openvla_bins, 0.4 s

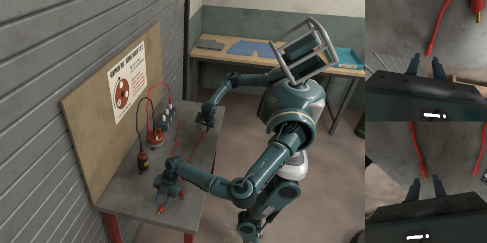R 130 44 1559, -4 55 83, -93 -33 17, 32. L -93 358 1127, -28 88 38, 88 40 -27, 32. Base. Camera 1012, 2 -80 -60

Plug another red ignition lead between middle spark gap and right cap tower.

128 147 144 128 132 130 75 128 148 143 128 128 128 75 128 128 128
